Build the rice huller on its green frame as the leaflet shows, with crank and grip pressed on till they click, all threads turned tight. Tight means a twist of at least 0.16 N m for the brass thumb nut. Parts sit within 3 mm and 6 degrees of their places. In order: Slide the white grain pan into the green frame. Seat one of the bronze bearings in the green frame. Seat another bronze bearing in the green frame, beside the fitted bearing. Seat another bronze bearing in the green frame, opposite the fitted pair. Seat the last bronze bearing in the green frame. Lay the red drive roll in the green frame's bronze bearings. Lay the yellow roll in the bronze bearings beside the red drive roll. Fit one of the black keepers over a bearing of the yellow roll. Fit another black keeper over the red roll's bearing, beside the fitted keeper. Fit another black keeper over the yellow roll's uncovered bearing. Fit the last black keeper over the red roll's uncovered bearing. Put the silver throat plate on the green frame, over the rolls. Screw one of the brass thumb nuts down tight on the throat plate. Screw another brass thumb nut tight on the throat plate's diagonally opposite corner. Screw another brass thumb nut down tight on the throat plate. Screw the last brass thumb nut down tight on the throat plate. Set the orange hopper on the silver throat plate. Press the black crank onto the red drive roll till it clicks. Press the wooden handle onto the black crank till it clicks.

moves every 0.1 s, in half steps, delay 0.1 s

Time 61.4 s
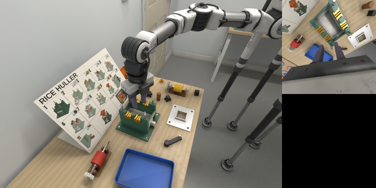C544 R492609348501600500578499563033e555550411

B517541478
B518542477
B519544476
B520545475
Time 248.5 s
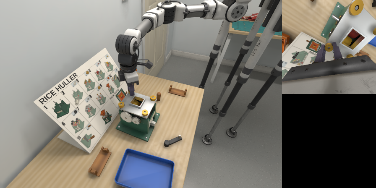C544 R484618376499600500502500400025e528556454

R500500500500620498500
R500498500500618498500
R500498500500618500500
R500498500500620500500
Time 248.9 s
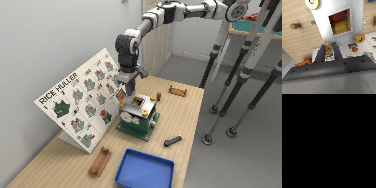C544 R484618376500600500434500425025e528556454

R500498500500620500500
R500498500500618500500
R500498500500592498510
R500498500500548498507
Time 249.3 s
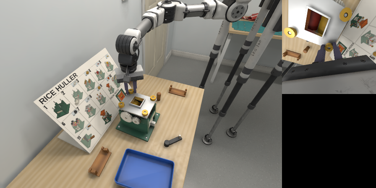C544 R484618376500600500400500494025e528555454

hold
R500498500500502500500
hold
hold
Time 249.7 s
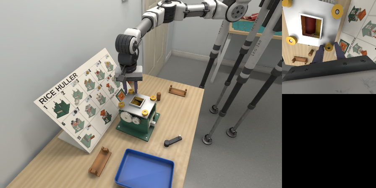C544 R484618376500600500400500501032e528555454

hold
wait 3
R500500500500452500500
R500500500500406500500
R500500500500384500500
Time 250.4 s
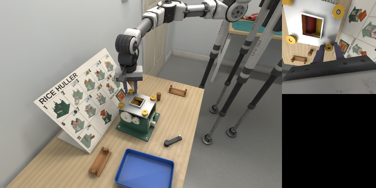C544 R484618376500600500402500479032e528555454

R500500500500382500500
R500500500500382500500
R500500500500382500500
R500500500498380500500
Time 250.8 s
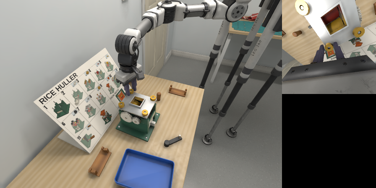C544 R484618376500600500459500409032e528555453

R500500500498380500500
R500500502500382502500
R500500500500382502500
R500500500500382500500
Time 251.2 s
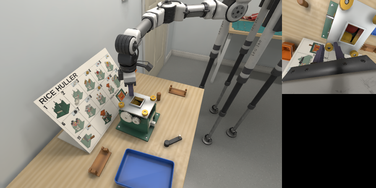C544 R484618376500600500542500409032e528555454

R500500500500382500500
R500500500498382500500
R500500500498380500500
R500500500500380500500
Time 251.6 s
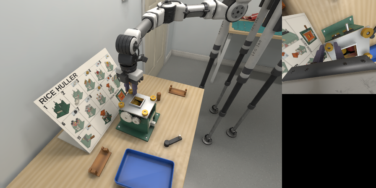C544 R484618376500600500592500461032e528556454

R500500500500382500500
R500500500500382500500
R500500500500382500500
R500500500500382500500
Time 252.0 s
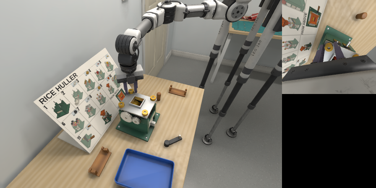C544 R484618376500600500590500543032e528556454

R500500500498382500500
R500500500498380500500
R500500500500380500500
R500500500500382500500
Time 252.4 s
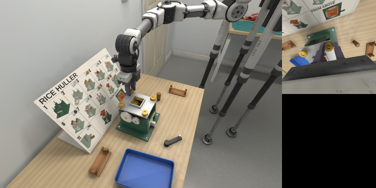C544 R484618376500600500527500596032e528556454

R500500500500382500500
R500500500500382500500
R500500500500388500468
R500500500500428500500
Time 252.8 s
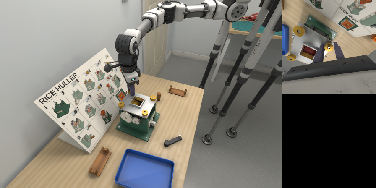C544 R484618376500600500447500585032e528556454

R500500500500472500500
hold
hold
R500500500500500500500
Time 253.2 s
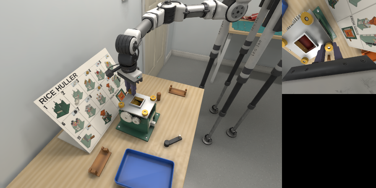C544 R484618376500600500430500571025e528556454

R500500500500508500500e500506502
R500500500500546500500e500506502
R500500500500590500500
R500500500500614500500
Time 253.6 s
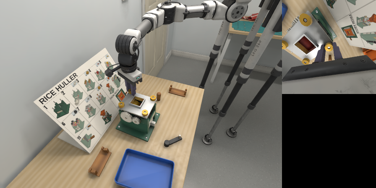C544 R484618376500600500446500584025e528557454

R500500500500618500500
R500500500500618500500
R500500500500618500500
R500500500500620500500
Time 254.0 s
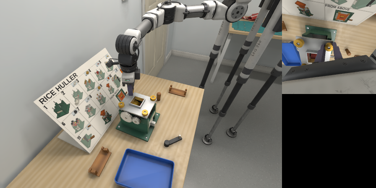C544 R484618376500600500527500596025e528556454

R500500502500620500500
R500500502500618498500
R500500502500618498500e498504498
R500500500502618500500
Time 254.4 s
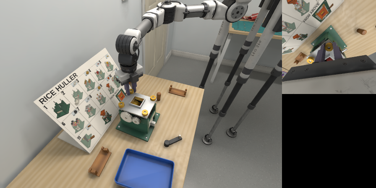C544 R484618376500600500590500544025e528556454

R500498502502620498500
R500498502500620498500
R500498502500618500500
R500498502500618500500
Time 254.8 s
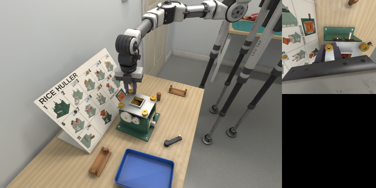C544 R484618376500600500592500462025e528556454

R500498502500620498500
R500498500500620498500
R502498500500618498500
R502498500500618500500e498506500
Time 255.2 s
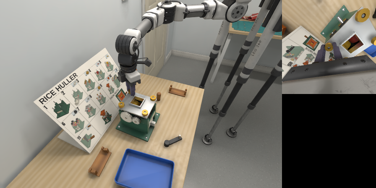C544 R483618376500600500532500405025e528555454

R500498502500618500500
R500498500500620498500
R500498500500620498500
R500498500500618500500
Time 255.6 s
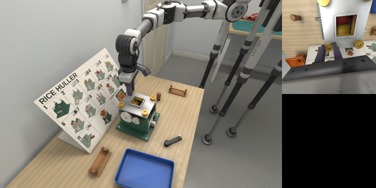C544 R484618376500600500451500413025e528556454

R500498500500618500500
R500498500500618498500
R500498500500612498510
R500498500500572500507
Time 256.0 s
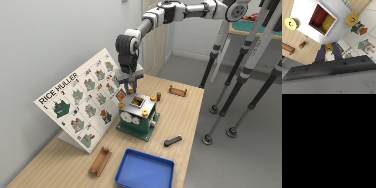C544 R484618376500600500402500478025e528556454

R500498500500530500500
hold
hold
hold
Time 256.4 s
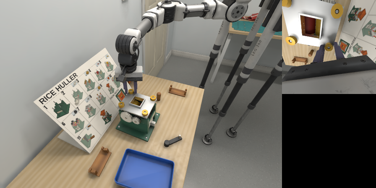C544 R484618376500600500400500501032e528555454

R500500500500490500500
R500500500500450500500
R500500500500406500500
R500500500500382500500
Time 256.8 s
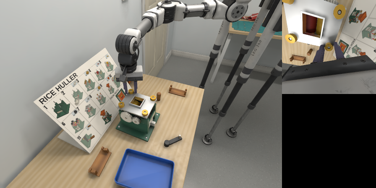C544 R484618376500600500405500468032e528555454

R500500500500376500500
R500500500500376500500
R500500500500376500500
R500500500500376500500
